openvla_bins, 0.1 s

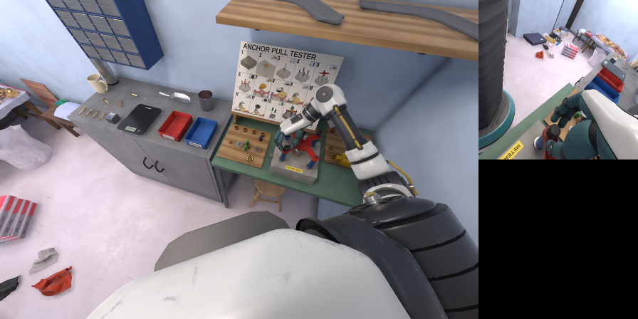R 190 -52 672, 1 68 74, -100 3 -1, 26, tips 15 27 125, 24 69 126, 7 68 125, -10 40 61, -21 40 55. Base. Camera 1537, 0 -52 -85

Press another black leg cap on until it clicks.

128 128 128 128 128 128 80 128 129 128 128 128 128 128 128 128 128 128 129 128 128 128 128 128 128
